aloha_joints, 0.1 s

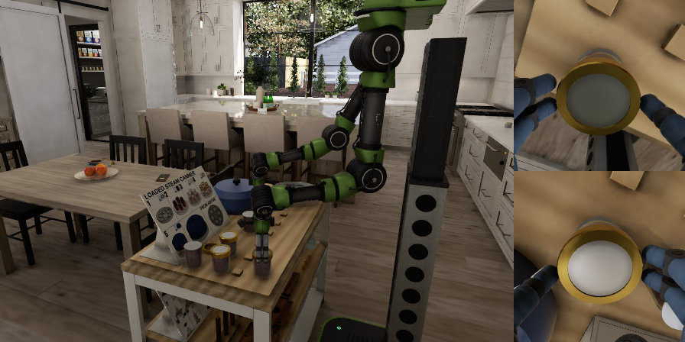R joints -26 22 56 -40 -79 -85, 564 -60 899, -1 2 -100, -48 88 2, 73, tips 0 -45 145, 12 45 147, -12 45 147. L joints 31 -7 92 38 -91 80, 393 331 899, -1 2 -100, 38 -92 -2, 73, tips 0 45 145, 12 -46 146, -12 -45 146. Torso joints 828. Base. Camera 16 1293 1516, 36 -88 -29, -92 -38 0
[0.538, -0.117, 1.601, 0.667, -1.593, 1.401, 0.58, 0.000, 0.045, 0.145, 0.012, -0.046, 0.146, -0.012, -0.045, 0.146, -0.450, 0.378, 0.979, -0.693, -1.374, -1.475, 0.58, 0.000, -0.045, 0.145, 0.012, 0.045, 0.147, -0.012, 0.045, 0.147, 0.828, 0.000, 0.000, 0.000]

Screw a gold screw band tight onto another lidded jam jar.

[0.534, -0.201, 1.681, 0.664, -1.298, 1.772, 0.69, 0.000, 0.053, 0.145, 0.012, -0.050, 0.146, -0.012, -0.051, 0.146, -0.437, 0.283, 1.120, -0.655, -1.141, -1.854, 0.68, 0.000, -0.052, 0.145, 0.012, 0.051, 0.147, -0.012, 0.050, 0.147, 0.828, 0.000, 0.000, 0.000]
